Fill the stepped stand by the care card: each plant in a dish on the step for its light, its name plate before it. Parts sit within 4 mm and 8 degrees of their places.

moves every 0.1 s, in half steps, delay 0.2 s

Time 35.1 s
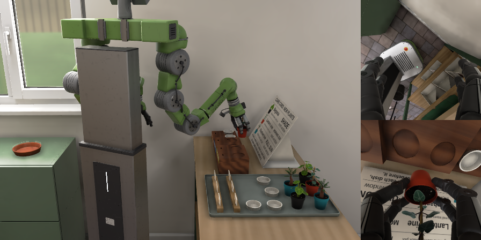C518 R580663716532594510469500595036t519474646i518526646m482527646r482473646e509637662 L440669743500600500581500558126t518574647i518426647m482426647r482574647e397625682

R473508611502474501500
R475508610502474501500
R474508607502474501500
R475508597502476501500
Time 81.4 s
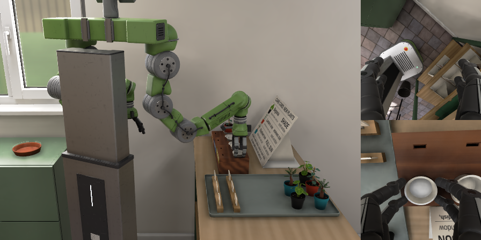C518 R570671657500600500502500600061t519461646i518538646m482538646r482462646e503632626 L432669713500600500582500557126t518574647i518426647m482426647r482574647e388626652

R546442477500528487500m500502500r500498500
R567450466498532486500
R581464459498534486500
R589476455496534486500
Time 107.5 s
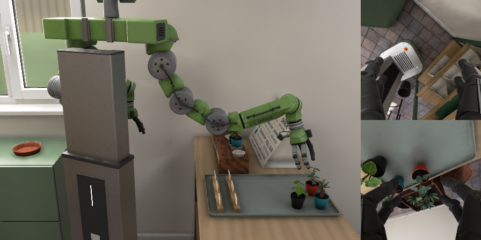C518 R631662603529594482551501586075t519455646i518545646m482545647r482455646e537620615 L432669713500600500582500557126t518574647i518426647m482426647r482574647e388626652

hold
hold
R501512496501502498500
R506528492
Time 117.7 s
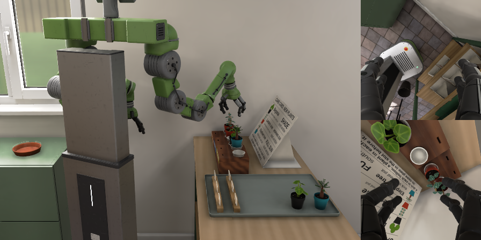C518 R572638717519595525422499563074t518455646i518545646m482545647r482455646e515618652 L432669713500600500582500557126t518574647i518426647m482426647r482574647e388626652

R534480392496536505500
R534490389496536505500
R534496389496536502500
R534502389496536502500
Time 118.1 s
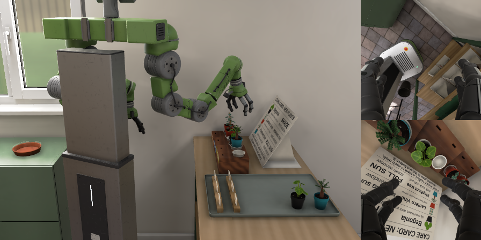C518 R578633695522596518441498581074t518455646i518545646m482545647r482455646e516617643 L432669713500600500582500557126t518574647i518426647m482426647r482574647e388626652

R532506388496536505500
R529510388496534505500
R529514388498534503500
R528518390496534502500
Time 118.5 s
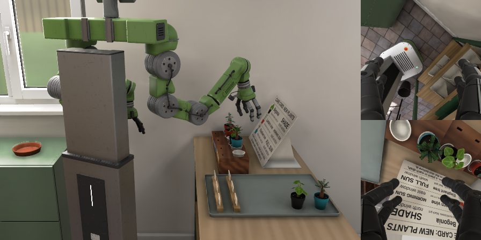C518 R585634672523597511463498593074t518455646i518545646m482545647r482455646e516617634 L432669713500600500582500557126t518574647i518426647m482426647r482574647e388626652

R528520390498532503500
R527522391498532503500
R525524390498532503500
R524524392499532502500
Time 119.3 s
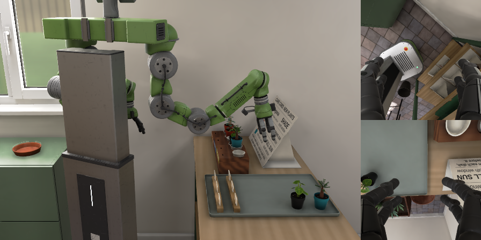C518 R597643627521598500508499600074t518455646i518545646m482545647r482455646e519623619 L432669713500600500582500557126t518574647i518426647m482426647r482574647e388626652

R520532394499530502500
R519532395499528502500
R518534397500528503500
R513532406499526502500
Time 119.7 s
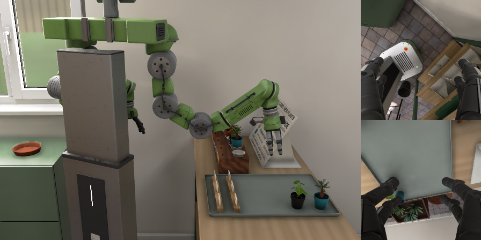C518 R601650607519598496527499596074t518455646i518545646m482545647r482455646e521625614 L432669713500600500582500557126t518574647i518426647m482426647r482574647e388626652

R512528417499522502500
R508524435500516500500
R508520451500514500500
R504516470498510499500
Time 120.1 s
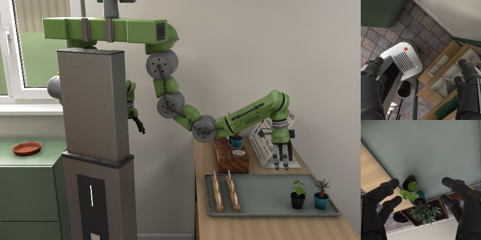C518 R604657588515599493544500590074t518455646i518545646m482545647r482455646e525625607 L432669712500600500582500557126t518574647i518426647m482426647r482574647e388626652

R499510482498506499500
R499504492
hold
hold
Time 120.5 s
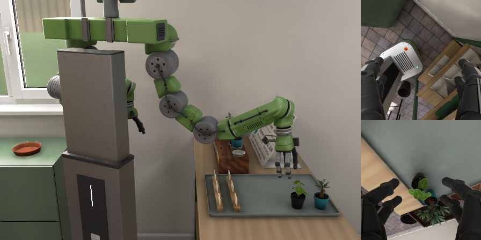C518 R605661580515599492551500586074t518455646i518545646m482545647r482455646e526626604 L432669712500600500582500557126t518574647i518426647m482426647r482574647e388626652

hold
hold
hold
R496498502
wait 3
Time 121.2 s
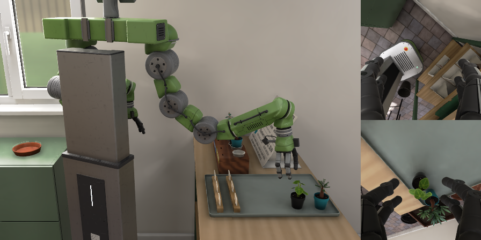C518 R605661580515599492551500586074t518455646i518545646m482545647r482455646e526626604 L432669712500600500582500557126t518574647i518426647m482426647r482574647e388626652

R509496492
R522496485
R529506479
R529524479
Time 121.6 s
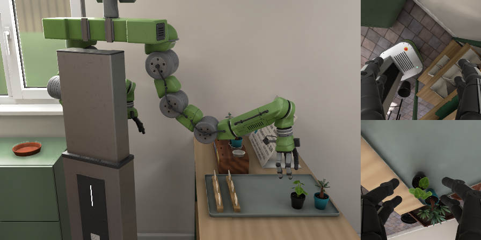C518 R607660579515599492551500586074t518455646i518545646m482545647r482455646e527625604 L432669713500600500582500557126t518574647i518426647m482426647r482574647e388626652

R522546482498502499500
R517564485
R512574491
R509570495
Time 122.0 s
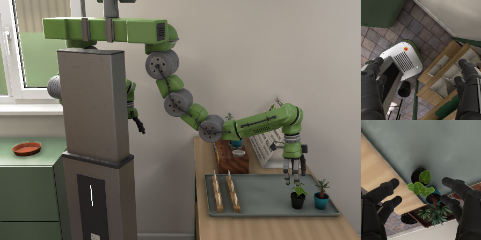C518 R613668575514599491551500586074t518455646i518545646m482545647r482455646e532623602 L432669712500600500582500557126t518574647i518426647m482426647r482574647e388626652

R507560495
R504546495
R502530497
R501518498
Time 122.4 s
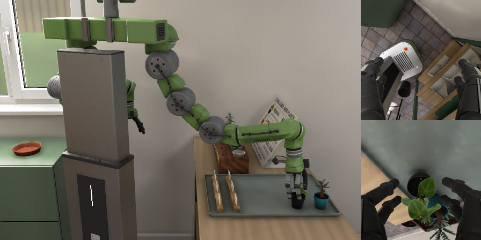C518 R615681573514599491551500586074t518455646i518545646m482545647r482455646e532625601 L432669713500600500582500557126t518574647i518426647m482426647r482574647e388626652

hold
hold
hold
R497500500t500506500i500494500m500495500r500506500
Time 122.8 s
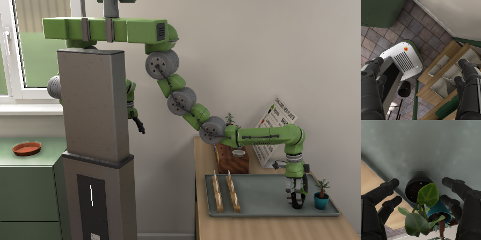C518 R616685573515598491551500586074t518455646i518545646m482545647r482455646e532625601 L432669713500600500582500557126t518574647i518426647m482426647r482574647e388626652

Rt500512500i500489500m500489500r500511500
Rt500512500i500488500m500488500r500512500
R498500499t500512500i500488500m500488500r500512500
Rt500512500i500488500m500488500r500512500
Rt500512500i500488500m500488500r500512500
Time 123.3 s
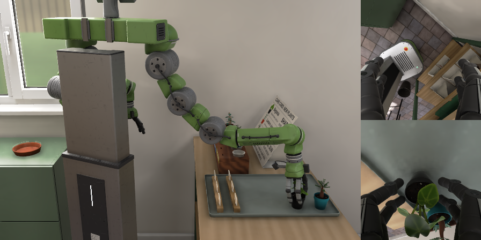C518 R615685573515598491551500586053t518466646i518535646m482535647r482465646e532625601 L432669712500600500582500557126t518574647i518426647m482426647r482574647e388626652

Rt500505500i500492500m500495500r500512500
R497494500t500503498i500494498m500493498r500505498
R497484500t500507497i500487496m500486496r500510496
R498470503t500512496i500482494m500480494r500516494
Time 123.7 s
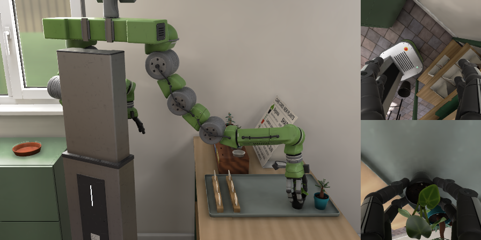C518 R615685573515598491551500586040t518473647i518529648m482530648r482473648e532625601 L432669712500600500582500557126t518574647i518426647m482426647r482574647e388626652

R494454518500504500500t500508498i500489497m500488497r500511497
R489446537502506501500m500487497r500513497
R483442560502510501500t500508498i500489497m500486496r500514496
R480442581500512500500t500509497i500487496m500484495r500516495
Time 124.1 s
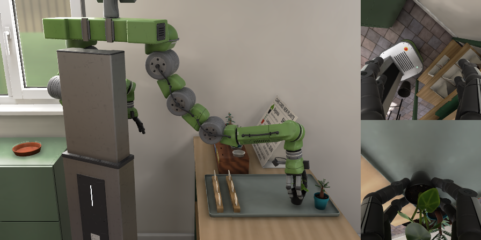C518 R615680574515598491552500585036t519474646i518526646m482528647r482472646e532625602 L432669712500600500582500557126t518574647i518426647m482426647r482574647e388626652

R477446594500512500500t499510497m500483495r500517495
R475448600502512501500
R475450600502512501500
R475452600502514501500
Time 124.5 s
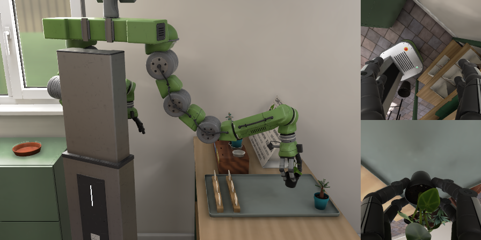C518 R611668592515598490559500581035t519475646i518526646m482528647r482473646e528627611 L432669713500600500582500557126t518574647i518426647m482426647r482574647e388626652

R475452600500514503500
R475452603500512503500
R475452603502512501500
R472454603502512501500
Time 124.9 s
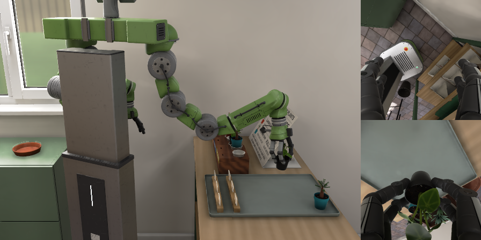C518 R606658613513598488566500575035t519475646i518526646m482528647r482473646e527625619 L432669713500600500582500557126t518574647i518426647m482426647r482574647e388626652

R472454603502514501500
R474454601502514501500
R472454600502512501500
R469454601502512501500
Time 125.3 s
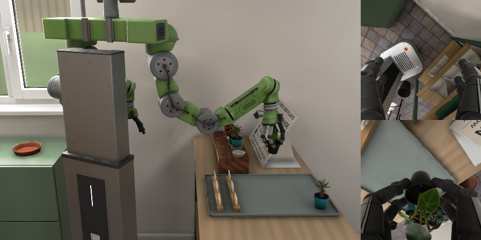C518 R602650631512598488572500570035t519475646i518526646m482528647r482473646e527622625 L432669713500600500582500557126t518574647i518426647m482426647r482574647e388626652

R469456601502512501500
R469458601502512501500
R469458601502512501500
R466460601503514500500
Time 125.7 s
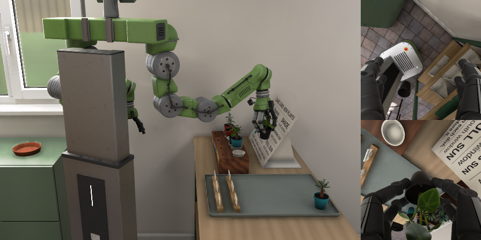C518 R596640655510599487579500562035t519475646i518526646m482528647r482473646e525608636 L432669713500600500582500557126t518574647i518426647m482426647r482574647e388626652

R466464601501514498500
R464466601500512500500
R462470603502512501500
R460474603503512500500
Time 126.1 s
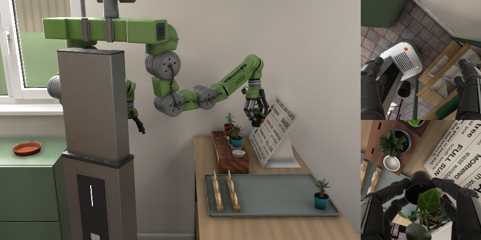C518 R590632676509599485584500554035t519475646i518526646m482528647r482473646e525597647 L432669713500600500582500557126t518574647i518426647m482426647r482574647e388626652

R455482602503512500500
R454490601503512500500
R453504595503512500500
R452520590503512500500
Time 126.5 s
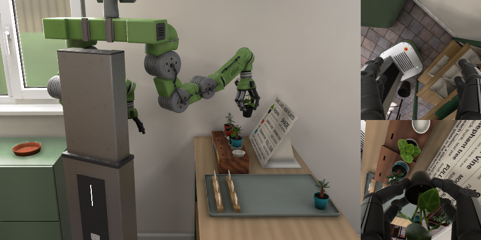C518 R582628698507599485589500546035t519475646i518526646m482528647r482473646e524591658 L432669713500600500582500557126t518574647i518426647m482426647r482574647e388626652

R456538575503512500500
R460552560501512498500
R472568539501510498500
R483580522503508500500
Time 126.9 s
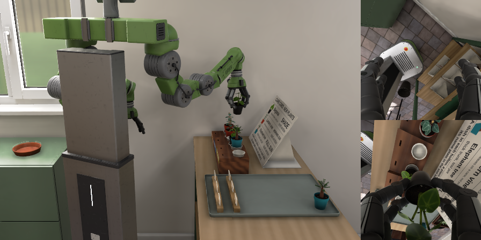C518 R573634716506599485593500538035t519475646i518526646m482528647r482473646e523595669 L432669713500600500582500557126t518574647i518426647m482426647r482574647e388626652

R492584507
R497580498
R499568494
R498556496
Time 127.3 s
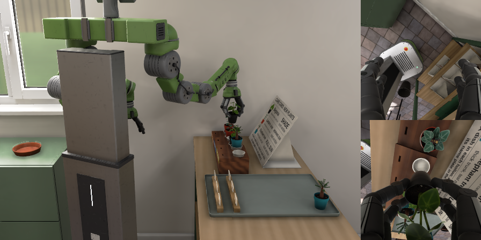C518 R570650721505599485594500533035t519475646i518526646m482528647r482473646e522607670 L432669713500600500582500557126t518574647i518426647m482426647r482574647e388626652

R500536497
R500520497
R500508497
hold
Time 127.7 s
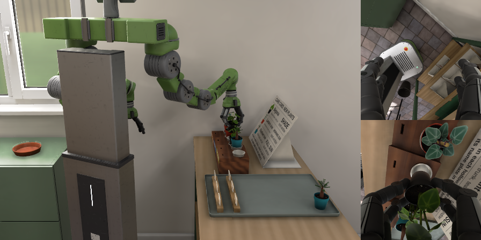C518 R570661721505599485594500533035t519475646i518526646m482528647r482473646e521611669 L432669713500600500582500557126t518574647i518426647m482426647r482574647e388626652

hold
hold
Re499466502
hold
hold
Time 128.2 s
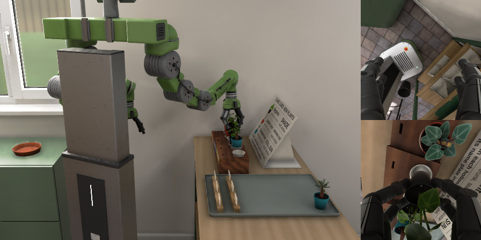C518 R570661721505599485594500533035t519475646i518526646m482528647r482473646e521611669 L432669713500600500582500557126t518574647i518426647m482426647r482574647e388626652

R498498496
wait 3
R497504498497500498500
R497514498492500497500
R497524498489500494500
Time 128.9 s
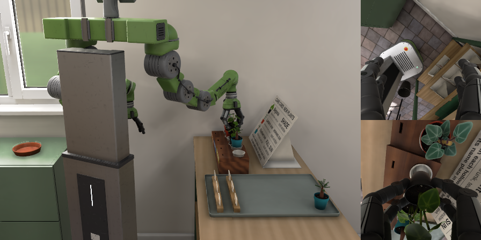C518 R570662720506599485594500533035t519475646i518526646m482528647r482473646e521612669 L432669713500600500582500557126t518574647i518426647m482426647r482574647e388626652

R498530499489502494500
R498530499494500495500
R497526498497500498500
R498518496
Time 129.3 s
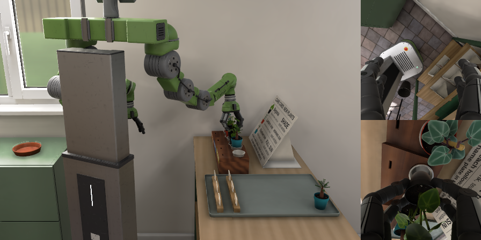C518 R570667720508597478595499533035t519475646i518526646m482528647r482473646e520611671 L432669713500600500582500557126t518574647i518426647m482426647r482574647e388626652

R500510497
hold
R498500499
hold
